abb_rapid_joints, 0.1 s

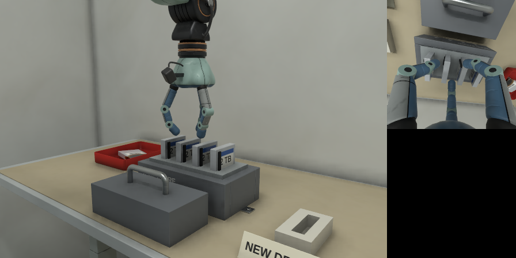R joints 2 27 75 1 66 -74, 555 -18 164, 0 1 -100, 31 95 0, 52, tips 0 -34 146, 29 17 147, -29 17 146. Torso joints 155. Camera 41 -465 290, 74 64 -18, 65 -76 0
MoveAbsJ [2.1,27.1,75.3,0.8,66.5,-74.1], vmax, fine, tool0;
g_MoveTo 51.9;
Set_thumb [0.0,-34.1,146.4];
Set_index [29.2,17.1,146.5];
Set_middle [-29.0,17.4,146.1];
Set_torso [155.0];

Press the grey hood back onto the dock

MoveAbsJ [1.8,22.8,82.3,0.4,64.0,-58.7], vmax, fine, tool0;
g_MoveTo 52.5;
Set_thumb [0.0,-34.3,146.4];
Set_index [29.6,17.6,146.2];
Set_middle [-29.3,17.7,146.1];
